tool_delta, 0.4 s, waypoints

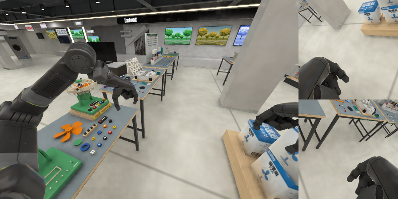R 354 243 186, 0 100 0, -26 0 97, 40, tips 15 9 124, 15 84 126, 6 44 74, -10 40 66, -21 39 60. L -97 245 349, 0 100 0, -82 0 -57, 40, tips 15 -9 125, 15 -84 125, 6 -44 74, -10 -40 66, -21 -39 60. Base. Head 20 31. Camera 1447, 0 53 85, 100 1 0

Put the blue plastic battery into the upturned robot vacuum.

R500500500500500500499t500500500i500500500m500499500r500500500l501500500 L500500500500500500501t500500500i500500500m500500500r500500500l501500500 B608500499
